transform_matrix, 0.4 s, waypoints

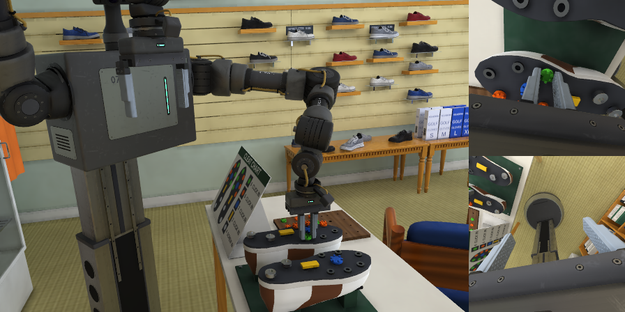R 366 -125 1355, 0 0 -100, 0 -100 0, 110. L 467 252 954, 0 1 -100, -63 -77 -1, 21. Base. Camera 908 -529 1442, -64 72 -28, 76 65 -5
right matrix: 1.000 0.000 -0.001 0.366 0.000 -1.000 0.000 -0.125 -0.001 0.000 -1.000 1.355; gripper: 0.110
left matrix: 0.774 -0.633 0.005 0.467 -0.633 -0.774 0.005 0.252 0.000 -0.007 -1.000 0.954; gripper: 0.021
base: 0.000 0.000 0.000

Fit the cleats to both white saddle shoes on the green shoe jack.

right matrix: 1.000 0.000 0.000 0.366 0.000 -1.000 0.000 -0.125 0.000 0.000 -1.000 1.356
left matrix: 0.776 -0.631 0.000 0.466 -0.631 -0.776 0.002 0.252 -0.002 -0.002 -1.000 0.953; gripper: 0.036
base: 0.000 0.000 -0.001
